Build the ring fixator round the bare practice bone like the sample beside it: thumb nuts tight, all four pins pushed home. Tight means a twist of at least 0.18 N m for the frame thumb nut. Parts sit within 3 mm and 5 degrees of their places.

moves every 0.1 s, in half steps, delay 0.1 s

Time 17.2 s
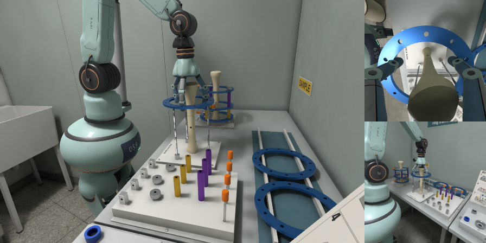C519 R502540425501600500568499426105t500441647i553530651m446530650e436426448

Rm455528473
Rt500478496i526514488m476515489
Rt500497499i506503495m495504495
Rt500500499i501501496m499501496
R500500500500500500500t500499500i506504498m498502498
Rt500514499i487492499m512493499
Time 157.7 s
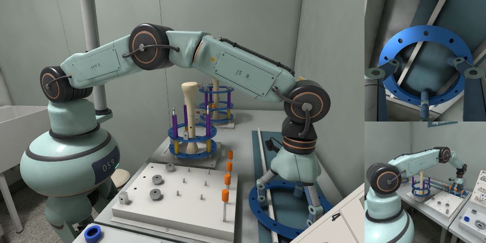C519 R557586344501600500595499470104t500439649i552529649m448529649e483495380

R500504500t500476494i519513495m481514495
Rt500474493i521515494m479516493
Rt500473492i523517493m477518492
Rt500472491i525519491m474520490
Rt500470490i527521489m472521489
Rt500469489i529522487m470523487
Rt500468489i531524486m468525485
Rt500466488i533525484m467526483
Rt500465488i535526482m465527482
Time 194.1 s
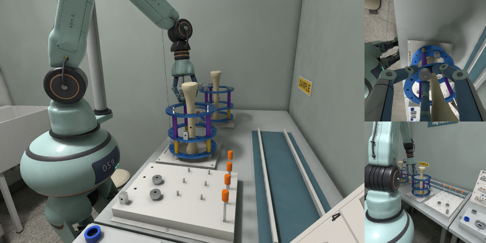C519 R500543445503599487575489435035t500475646i522512646m478513647e433430427

hold
Rt500511500i490495500m510494500
Rt500504499i495497498m505497498
Rt500503500i497498500m504498500
Rt500503499i497498499m504497498
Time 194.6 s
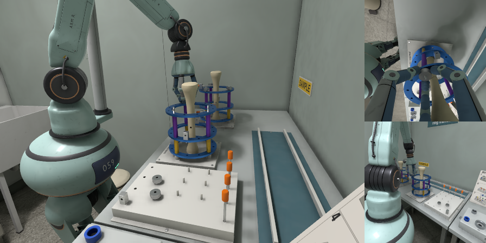C519 R500543445503599487575489435025t500480646i517510646m482511647e433430427

Rt500510496i488493495m513492494
Rt500516493i481489490m520488489
R500500500501512497500t500517492i479488488m522487487
R500498500502532495500i480489488
R500498500501546493500t500511495i485494493m515490492
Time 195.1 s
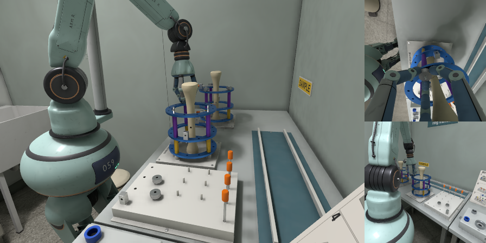C519 R500543445503599487567488427021t500482646i517507646m484511646e433430427

R500498500501552493500
R500500500501552493500i484496492m514489492
R500500500501552493500t500512495i482496491m514487491
R500498500501552493500t500513494i480495490m515485490
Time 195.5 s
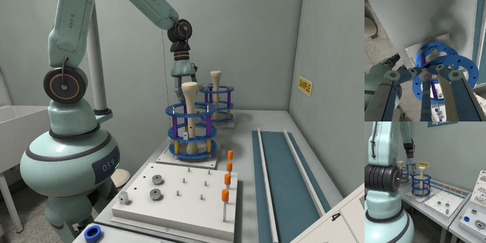C519 R500543445504599487534487407021t500482646i517507646m486512646e433430427

R502498499501552493500t500515493i478494488m517483488
R502500499501552493500i477494487m517482487
R500500500501552493500
R500498500501554493500i477495488
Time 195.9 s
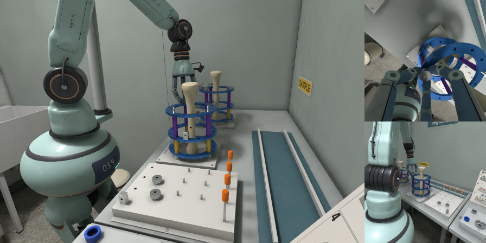C519 R500543445503599487495487401020t500482646i517507646m486512646e433430427

R500498500501552493500i476495488m516481488
R500498500501540493500
R500498500500520496500
Rt500516492i475496487m515480488
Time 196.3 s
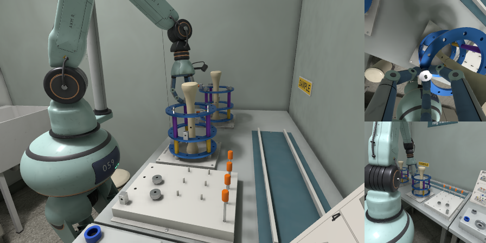C519 R500543445504599487467489406020t500482646i517507646m486512646e432430427

hold
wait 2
R500500500500502500500t500512495i483494492m514488492
Rt500504499i493499498m504495498
Rt500499500i501500500m499500500
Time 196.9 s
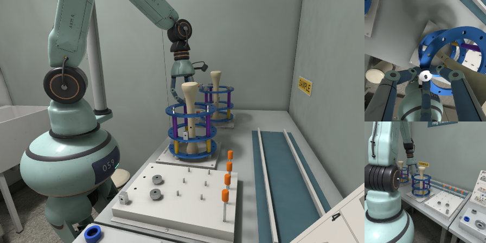C519 R500543445504599487467489406021t500482646i517507646m486512646e432430427

Rt500497500i502502500m497501500
Rt500496500i503503500m496502500
hold
Rt500498500i502502500m497501500
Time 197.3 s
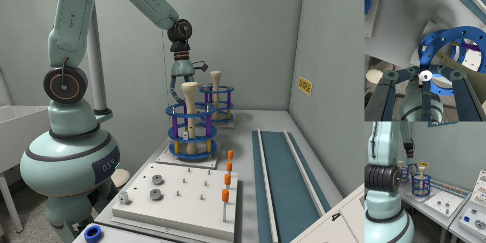C519 R500542445504599487467489406028t500478647i520509647m483514646e432430427

Rt500498500i501502500m497499500
Ri501502500
Rm498499500
R500500500500492500500
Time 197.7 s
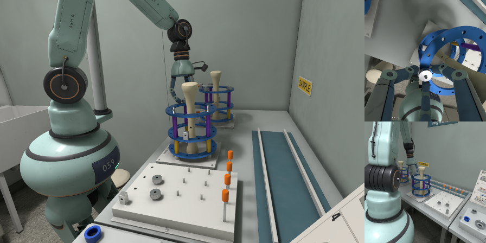C519 R500543445504599487467489406033t500476647i522511647m479513646e432430427

R500500500498456505500i500501500
R500500500497418512500
R500500500498402514500
R500500500498396514500
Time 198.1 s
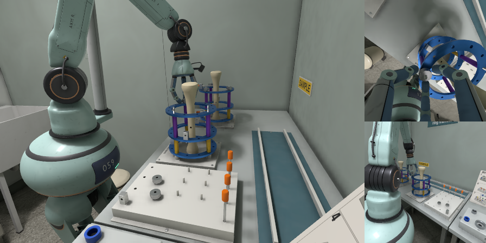C519 R500543445503599487517487402033t500476647i522512647m479513646e433430427

R500498500495394513500
R500500500497402512500
R500500500498440510500
R502500499499480503500
